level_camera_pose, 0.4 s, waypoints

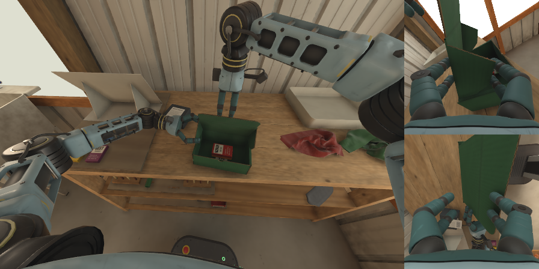R 83 276 376, 1 100 8, -21 8 -97, 60, tips 18 -37 131, 19 39 131, -19 38 131, -19 -38 131. L -12 406 382, 97 18 -16, -23 50 -83, 62, tips 19 38 131, 19 -40 131, -19 -40 131, -19 40 131. Base. Head 10 48. Camera 1397, 0 74 67, 100 0 0
R521569344501600508479508403060t500500500i500500500m500500500r500500500 L497602346597518484477550417062t500500500i500500500m500500500r500500500 B500500500 E500500

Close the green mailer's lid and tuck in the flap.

R518573341502600508479508403061i500501500 L497602346597518484477550417047t500494500i500513499m500513499r500488499
